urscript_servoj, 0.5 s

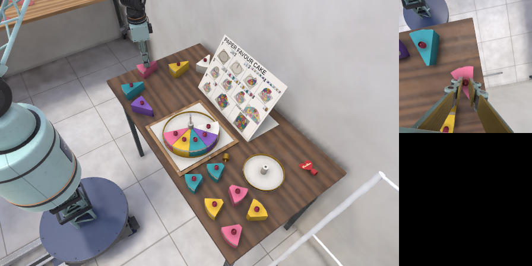R joints -26 48 114 0 18 -135, 664 311 76, 0 0 -100, 33 95 0, 18. Torso joints 201. Base. Camera 265 -797 971, 33 49 -80, 83 -56 0
servoj([-0.4561, 0.8441, 1.9816, -0.0007, 0.3116, -2.3521])
rq_move(229)
set_torso([0.201])
set_base([0.000, 0.000, 0.0000])

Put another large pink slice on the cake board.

servoj([-0.4461, 0.8148, 1.9896, -0.0030, 0.3328, -2.3048])
rq_move(237)
